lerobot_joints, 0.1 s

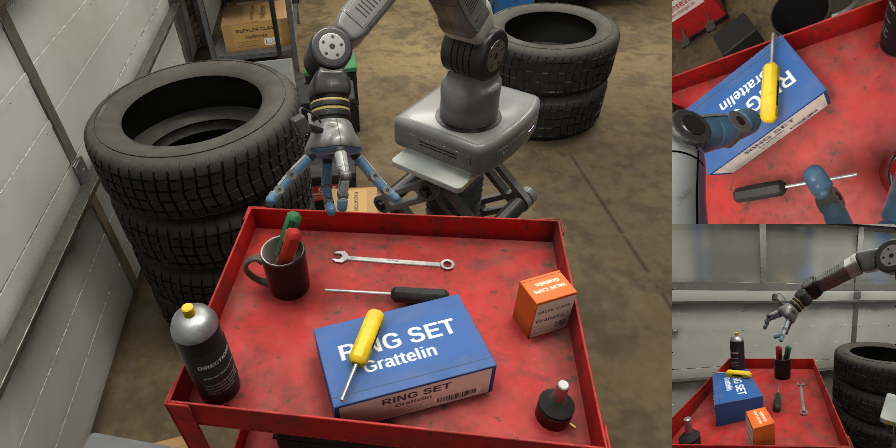R joints 91 28 86 47 41 88, 118 -537 1031, 47 -52 -71, -69 28 -67, 44, tips 0 -29 123, 96 0 108, 0 28 123, -93 0 111. Torso joints 172. Camera 566 -969 1545, -54 52 -66, 74 67 -8
{"j1.pos": 91.4, "j2.pos": 27.5, "j3.pos": 85.9, "j4.pos": 47.3, "j5.pos": 41.4, "j6.pos": 87.8, "grip.pos": 35, "thumb_x.pos": 0.0, "thumb_y.pos": -28.9, "thumb_z.pos": 123.0, "index_x.pos": 96.3, "index_y.pos": 0.0, "index_z.pos": 108.2, "middle_x.pos": 0.0, "middle_y.pos": 28.4, "middle_z.pos": 122.8, "ring_x.pos": -92.9, "ring_y.pos": 0.0, "ring_z.pos": 111.4, "t1.pos": 171.9}

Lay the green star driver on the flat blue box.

{"j1.pos": 99.0, "j2.pos": 24.7, "j3.pos": 93.0, "j4.pos": 61.4, "j5.pos": 45.3, "j6.pos": 90.6, "grip.pos": 35, "thumb_x.pos": 0.0, "thumb_y.pos": -28.4, "thumb_z.pos": 123.0, "index_x.pos": 95.6, "index_y.pos": 0.0, "index_z.pos": 108.8, "middle_x.pos": 0.0, "middle_y.pos": 28.5, "middle_z.pos": 122.7, "ring_x.pos": -96.1, "ring_y.pos": 0.0, "ring_z.pos": 108.5, "t1.pos": 171.9}
